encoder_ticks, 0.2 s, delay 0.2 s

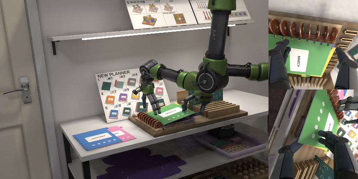R joints -57 4 94 -1 -95 22, 382 179 861, 55 38 -74, 61 42 67, 26, tips 0 -21 145, 12 21 147, -12 21 146. L joints 19 2 100 20 -65 160, 524 319 872, 0 -12 -99, 100 -2 0, 126, tips 0 72 145, 12 -72 146, -12 -71 147. Torso joints 697. Base. Camera -796 1016 1295, 89 -41 -21, -43 -90 -8
1396,2092,3112,2038,964,2304,26,0,-21,145,12,21,147,-12,21,146,2260,2066,3181,2270,1307,3872,126,0,72,145,12,-72,146,-12,-71,147,697,0,0,2048

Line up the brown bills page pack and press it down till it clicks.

1396,2093,3111,2038,964,2303,26,0,-22,145,12,21,147,-12,21,146,2266,2017,3209,2303,1299,3907,126,0,72,145,12,-72,146,-12,-71,147,697,0,0,2048
